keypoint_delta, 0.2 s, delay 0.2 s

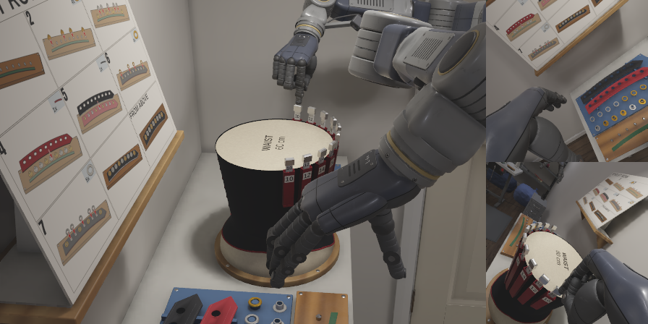R 96 439 1120, -13 96 -25, -43 -28 -86, 0, tips 21 44 80, 18 46 124, 6 44 74, -10 40 66, -22 39 60. L 81 365 461, 0 100 0, 99 0 -14, 96, tips 15 12 123, 21 -106 124, 4 -106 125, -13 -107 122, -28 -104 102. Base. Camera 728, -2 46 89, 100 5 0

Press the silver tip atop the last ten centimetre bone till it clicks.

R498520497501500501501501501t500500500i499502501m500500500r500499501l499500501 L499501500500499501500499501
